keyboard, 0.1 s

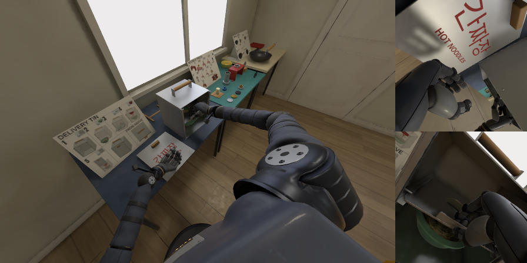R -17 590 681, -39 86 34, -64 -52 57, 1, tips 15 37 124, 25 52 126, 7 52 124, -10 43 56, -22 42 51. L -129 615 404, 44 -20 87, -9 -98 -17, 22, tips 15 -28 124, 21 -66 125, 4 -65 125, -13 -65 121, -27 -67 109. Base. Head -39 48. Camera 734, 0 75 66, 100 0 0

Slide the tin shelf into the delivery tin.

R> x1
